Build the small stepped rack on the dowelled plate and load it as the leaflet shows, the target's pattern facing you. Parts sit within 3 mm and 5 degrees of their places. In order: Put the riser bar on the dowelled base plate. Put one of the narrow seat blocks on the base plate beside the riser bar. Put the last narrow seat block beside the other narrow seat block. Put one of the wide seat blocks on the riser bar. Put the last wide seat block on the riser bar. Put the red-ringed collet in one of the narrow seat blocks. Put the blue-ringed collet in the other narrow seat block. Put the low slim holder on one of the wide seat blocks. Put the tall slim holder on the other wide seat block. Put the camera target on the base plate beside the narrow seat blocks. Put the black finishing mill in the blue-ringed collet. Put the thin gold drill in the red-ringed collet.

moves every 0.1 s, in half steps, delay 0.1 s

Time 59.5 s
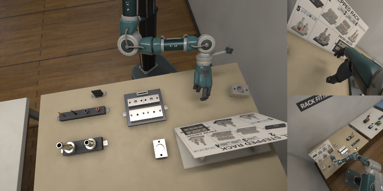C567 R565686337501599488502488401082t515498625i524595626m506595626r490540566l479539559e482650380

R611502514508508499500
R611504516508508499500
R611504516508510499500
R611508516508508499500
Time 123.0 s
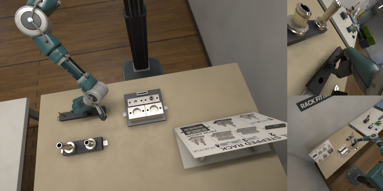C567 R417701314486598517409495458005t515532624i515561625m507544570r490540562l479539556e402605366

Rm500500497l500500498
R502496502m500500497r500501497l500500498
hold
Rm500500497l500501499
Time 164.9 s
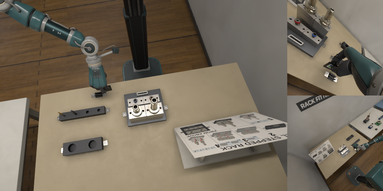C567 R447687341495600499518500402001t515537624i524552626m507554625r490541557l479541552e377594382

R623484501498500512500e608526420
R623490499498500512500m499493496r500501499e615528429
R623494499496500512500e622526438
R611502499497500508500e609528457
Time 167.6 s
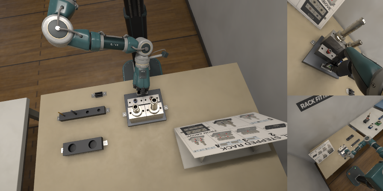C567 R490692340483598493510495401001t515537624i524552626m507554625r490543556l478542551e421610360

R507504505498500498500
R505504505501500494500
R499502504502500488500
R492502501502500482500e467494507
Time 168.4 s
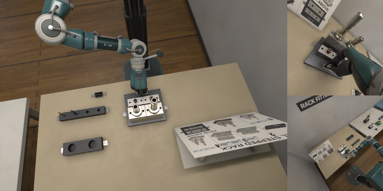C567 R490694340497600495509495401001t515537624i524552626m507554625r490543556l478542551e414611363

R500508502
R500510502t504517494
R502510502
R502510502
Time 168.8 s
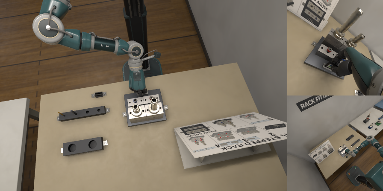C567 R489696340501600496509496400001t515537624i524552626m507554625r490543556l478542551e412611364

R502508502
R502500502
hold
hold
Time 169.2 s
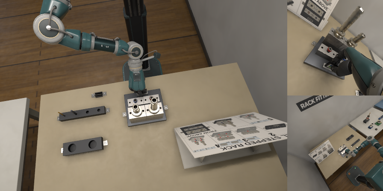C567 R489696340501600496509496400001t515537624i524552626m507554625r490543556l478542551e412612364

hold
hold
hold
R503498505t504516494m499494497
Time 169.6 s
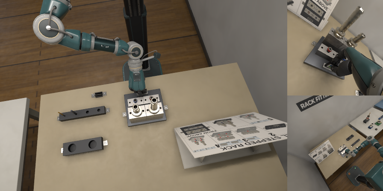C567 R489696340501600496509496400001t515537624i524552626m507554625r490543556l478542551e412612364

Rt502507498i499496499m499497499
Rt500499500i500501500m500501500
hold
Rt500499500i500502500m501502500
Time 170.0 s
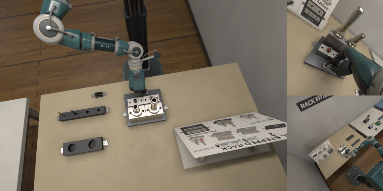C567 R489696340501600496509496400003t515536624i525553626m506554625r490543556l478542551e412612364

Rt500498500i500502500m500502500
Rt500496500i500504500m500504500
Rt500492500i500513500m500509500r500500503l500499501
R500494502t500495500i499510500m500508500r500499504l501498505
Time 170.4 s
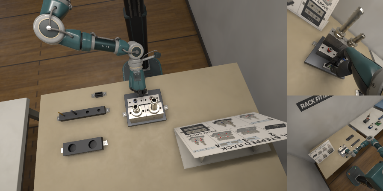C567 R489696340501600496509496400008t515533624i525555626m507557625r490543556l478542551e412612364

R500484502r500498507l500499504
R502474500m499502500r500499504l500499503
R502470502r500501503l500500502
R502476502r500500502
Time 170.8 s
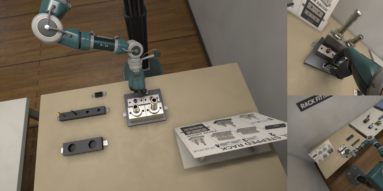C567 R489694340501600496509496400022t515528624i524565626m507565625r490541562l478540556e411611364

R502486502r500500502l501500502
hold
Rr500500502l500500502
Rr500499501
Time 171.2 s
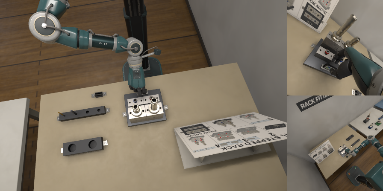C567 R489690340501600496509496400022t515528624i524565626m506566625r490541565l479540558e411609364

Rr500499501
Rl501499501
Ri500501500
Rt500493502i500509502m500494496
Rt499479502i497523502m499482481
Rt500468500i496532499m499481466
Rt501468497i493529496m500487459
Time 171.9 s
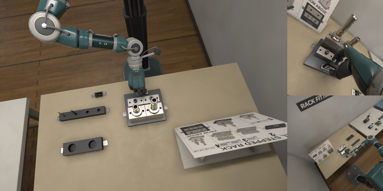C567 R489690340501600496509496400032t515520626i523577628m506557618r490540566l479539560e411609364

Rt501479496i494517496m501495474
Rm501498488
Rm501500495
Rm500501496
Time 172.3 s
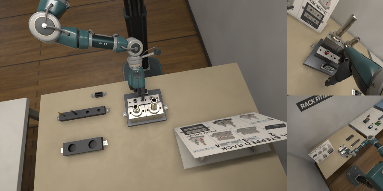C567 R489690340501600496509496400070t516488623i516605624m506543578r490540566l479539560e411609364

hold
R494492499500502502500t500510501i500495501m500500499
R480478495t500516501i500490501
R457468488500508502500t500515498i500488501e465470503
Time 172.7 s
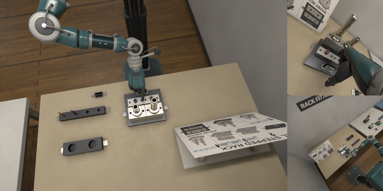C567 R489690340501600496508496400069t516490623i515604624m506544574r490540566l479539560e410609364

R428468480499516504500t500512492i500487494e448464511
R405474471499524508500t500513484i499487488e441466518
R394482467499526510500t500510486i500488483e438472526
R394486467499528510500t500511490i501490488e440474528
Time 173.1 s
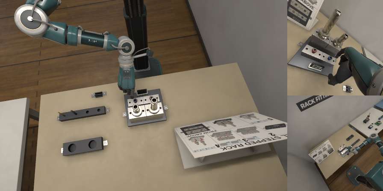C567 R475684336497600496499496400038t516510616i515584619m506544574r490540566l479539560e401603366

R394490467499528510500t501510497i502490495e445476529
R394490465499528510500t500502499i500498499l500500499e452476528
R392494465499528510500t501507498i501493497m500500498r500500498l500500498e454476528
R390496466501530510500t500500499i500497500m499500500r500501500l500501500e460480527
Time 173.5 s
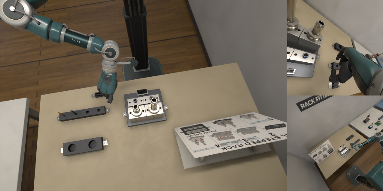C567 R453682328490599496480494402021t516522607i517573608m506544574r490540566l479539560e390598371

R392498467501530510500t500501500m500500501r500500501l500500501e464486527
R392498467501528510500t500499501i500501501m500500501r500500501l500500501e470486524
R392500467501528508500t500506499i501493498m500500498r500500499l500500499e475486521
R392502465501528508500t501500500i500499500m501500500r500500499l501500500
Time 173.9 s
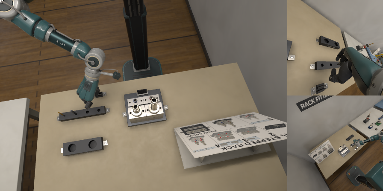C567 R430682321484599499461493408018t516523606i517570608m506544574r490540566l479539560e383595376

R392508465503528508500t501500501i500501501m500500501r500500501
R403514470503522508500t500498501r500500501l500500501
R420520477501514506500
R450522485
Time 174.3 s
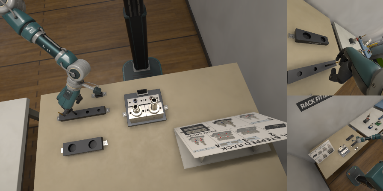C567 R408684314479598505445492417017t517525607i517569608m506543574r490540566l479539560e379594380

R477518495e502502498
R496510501
hold
hold
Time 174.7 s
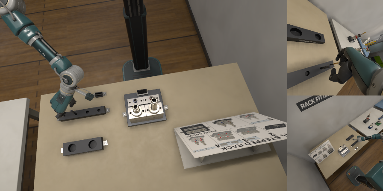C567 R401687312478597505443491418017t517524607i517569608m506544575r490540566l479539560e379594380

hold
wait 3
R502508502t500505500i500495500
R502520502
R501536504t501504500i501495500
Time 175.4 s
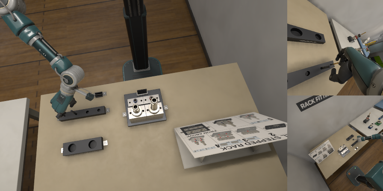C567 R401688312478597505443491418016t517525607i517568608m506544575r490540566l479539560e380595380

R501544504t501502500i501495500
R504540503i501495500
R504528503t500502500i500495500
R502514502498502500500t499503500i500495500
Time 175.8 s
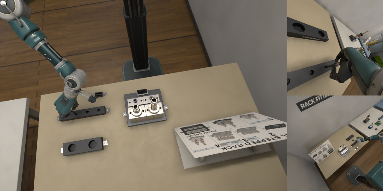C567 R401696312478597505443491418008t518530607i518562608m506543575r490540566l479539560e382599378

Rt500504500i501495500
Rt500504500i501494500
Rt500504499i500494499
Rt500499499i500499499
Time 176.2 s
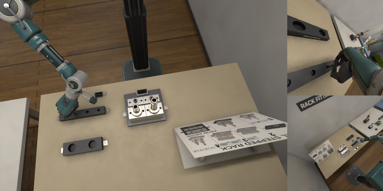C567 R401698312478597505442491419001t517533607i519556609m506543575r490540566l479539560e383600378

Rt501502498i501497498m500500498r500500498l500500498
Rt501504497i501496497m500500497r500500497l501500497
Rm500500497r500500497
Rt500505498i501495497m500500497r500500497l501501497
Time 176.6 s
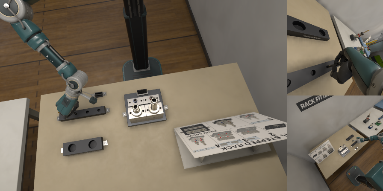C567 R401698312478597505442491419000t518534606i519554608m506544573r490540565l479539558e383600378

R502490502m500500497r500500497
R502480502m500500497r500500497l500500498
R502464502m500500497r500500497l500500498
R502454502e485474506
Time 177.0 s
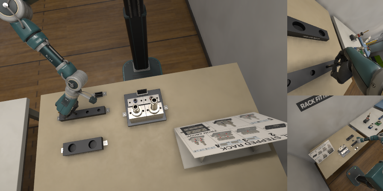C567 R401697312478597505443491419000t518534606i520555608m506544569r490540561l479540555e382600379

R518446504500500498500m500500497r500501497l500501498e490472501
R545444510501500496500
R575448514501500494500m500500497l500501498
R596454520501500490500m500501498r499501498
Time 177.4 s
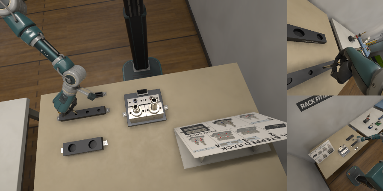C567 R405687313479598505442492419000t518534606i520555608m506544566r490541558l479541553e380595379

R610460521502500486500e524496475
R614464522500500486500e530496470
R614470522502500486500m500501499r500502499l500501499e535500469
R616472522502500486500e541506467
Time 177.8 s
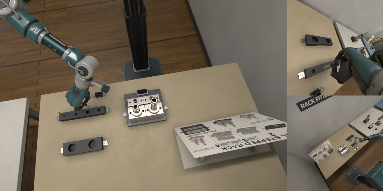C567 R425679316487599505442497419000t518534606i520555608m506545564r490542556l478541551e384594375

R616474522502500486500e545508466
R616476524500500486500e549510466
R616478524500500486500e553510467
R618484525500500486500e559516468
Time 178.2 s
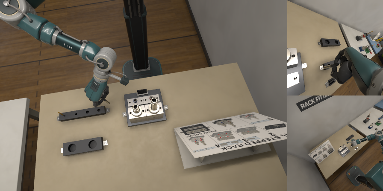C567 R449674320497600506442503419001t518534606i520555608m506545563r490543555l478542551e393595368

R606494521502500488500e561516470
R586506518501500492500e558520476
R555512512e540516485
R527516508
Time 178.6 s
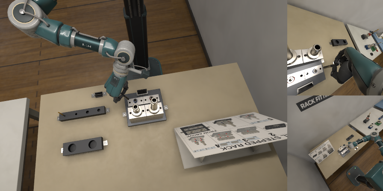C567 R470672324505600506442508419001t518534606i520555608m506545563r490543555l478542551e406598362

R506510503
hold
hold
hold
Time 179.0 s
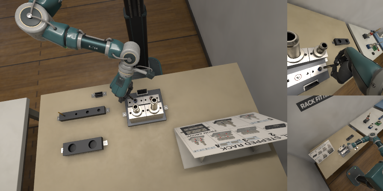C567 R473675325505600506442508419001t518534606i520555608m506545563r490543555l478542551e408600361

R504498503
hold
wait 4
R502500502
R506504503
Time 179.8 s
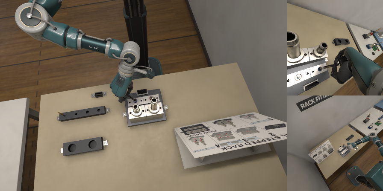C567 R473675325505600506442508419001t518534606i520555608m506545563r490543555l478542551e409600361

R507506505
R509506505
R507506505
R508506503
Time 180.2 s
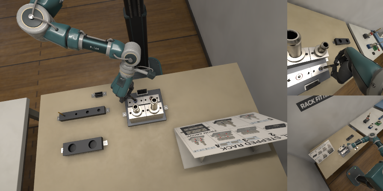C567 R474676325505600506442508419001t518534606i520555608m506545563r490543555l478542551e409601361

R508506503
R508506503
R507506505
R507506505
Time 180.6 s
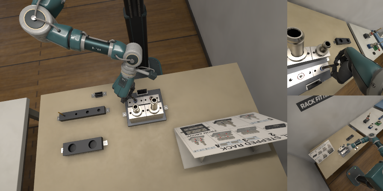C567 R475677325505600506442508419001t518534606i520555608m506545563r490543555l478542551e411602361

R506504503
R504504503
R500504502
R497506504
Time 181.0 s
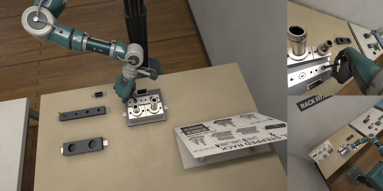C567 R476679326505600506442508419001t518534606i520555608m506545563r490543555l478542551e412603361

R498506502
R500506502
R504504503499498504500
R508502503498498512500
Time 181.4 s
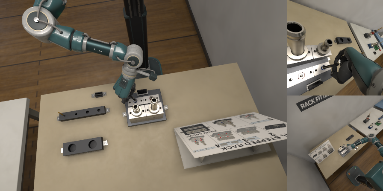C567 R476680326505600506442508419001t518534606i520555608m506545563r490543555l478542551e411604361

R514500502498500518500
R518500502499500520500
R516502504499500520500
R514504504499500520500e546500488
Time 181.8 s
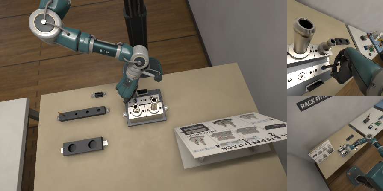C567 R477681326495600505442502418001t518534606i520555608m506545563r490543555l478542551e418604359

R512506504498500518500
R512506504498500516500
R510508503498500512500
R508508503499500510500
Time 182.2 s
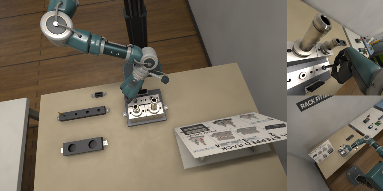C567 R479682326483598505443494418001t518534606i520555608m506545563r490543555l478542551e426605357

R506510503
R504510503
R502510502t501504498i500494497
R502510502
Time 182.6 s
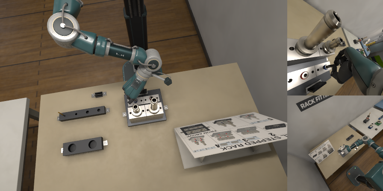C567 R480684326479598504443491418001t518534606i520555608m506545563r490543555l478542551e430607357

R502510502
R502508502
R502508502
R502510502
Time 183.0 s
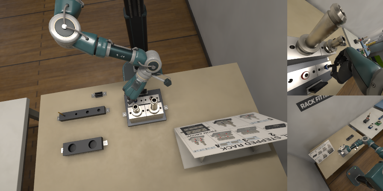C567 R480687326478598504443491418001t518534606i519554608m506545563r490543555l478542551e430608358

R502508502
hold
R502498502
hold
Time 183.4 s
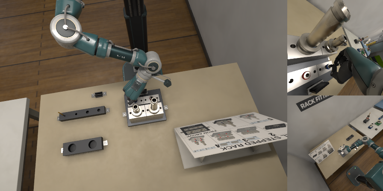C567 R480688326479598504443491418001t518534606i519554608m506545563r490543555l478542551e430609358

hold
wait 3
R501498504t501503499i501496498
Rt500501500i500499500
Rt500499500i500501500
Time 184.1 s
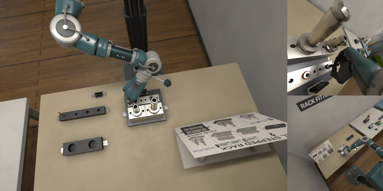C567 R480688326479598504443491418001t518534606i519554608m506545563r490543555l478542551e430609358

R502498502t500498500i500501500
Rt500498500i500502499
Rt500497500i500503499
Rt500494500i499508500m500499502r500499502l500499501
Rt499496500i499506500m500498506r500498504l500499503
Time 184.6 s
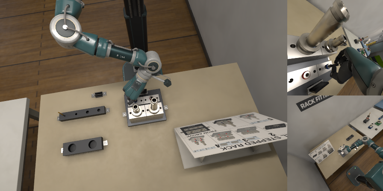C567 R480688326479598504443491418005t518531607i519557608m506545563r490543555l478542551e430609358

R502484502t499497500i499506500m500498507r500497505l501498506
R502462502t499498500i499505500m500499507r500499506l501499503
R484452498t500499500m500500505l500500502
R454458494502502500500m500501504r500501503l501498503
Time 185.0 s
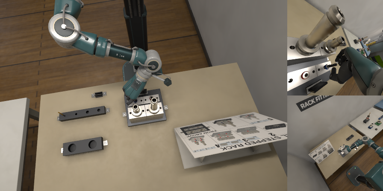C567 R480684326479598504443491418013t517526607i517565608m506543570r490540561l478540555e429607358

R423472489502506500500r500500502l501498503e433472505
R401480484500508500500m500500501r500500502l501499503e422472511
R391490483500510502500e417474519
R389492483500510502500r500499501e418478525
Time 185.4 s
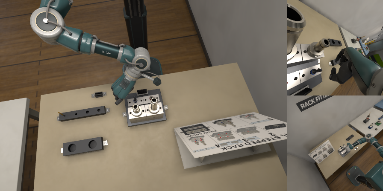C567 R466678323479598505440491420015t517526607i517568608m506544574r490541565l479538558e417602359

R389496483500510500500e421480529
R387498482500510500500e423480534
R387500482500510500500e428482536
R389500483500510502500e434482537
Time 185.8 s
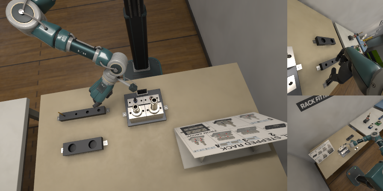C567 R443677319479598507435492425014t517526607i517568608m506543574r490540566l479539559e400597364

R389502483500510502500e442484536
R390504481500510500500e446486537
R387504482500510500500e450486537
R387506482500510500500
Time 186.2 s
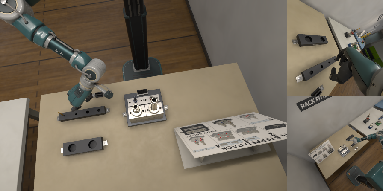C567 R420678315480598509430492429014t517526607i517568608m506543574r490540566l479539559e388594372

R387508482500510502500
R389514483500510502500
R405518487498508500500
R427524490498504500500
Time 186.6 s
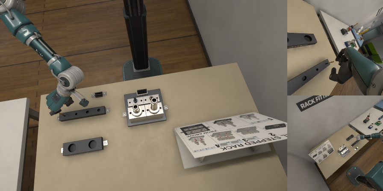C567 R397680311480597511425492434014t517526607i517568608m506543574r490540566l479539559e380593379

R456522494e497504504
R482516498
R498508500
hold
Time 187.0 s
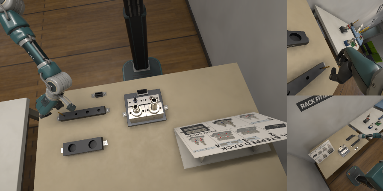C567 R386685309480597511424492436014t517526607i517568608m506543574r490540566l479539559e379593380

hold
hold
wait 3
R501508504t500505500i501495500
R501518506
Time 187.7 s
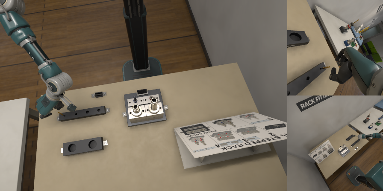C567 R386685309480597510424491436014t517526607i517567608m506543574r490540566l479539559e379594380

R501534506i501494500
R499542504t500502500i500494500
R502540502i500494500
R502528502t500502500i500494500
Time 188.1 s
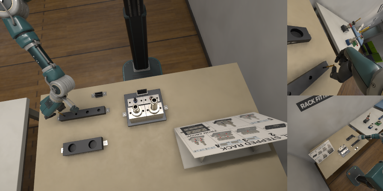C567 R386693310480597511424491436005t517531607i518560608m506543574r490540566l479539559e381597379

R502512502t500503500i501494500
R501504504t500504499i501494499
Rt500504499
Rt500502500i500499500
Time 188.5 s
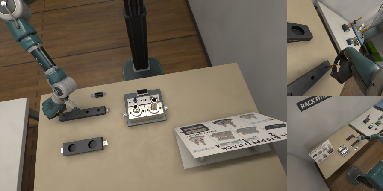C567 R386696310480597510424491436000t517535606i519553608m506543574r490540566l479539559e382599379

Rt500500499i500498498
Rt501502498i501496497m500500497r500500497l500500498
hold
Rt501504499i501496499m500500497r500500497l501500497
Rt500503499m500500497r500500497
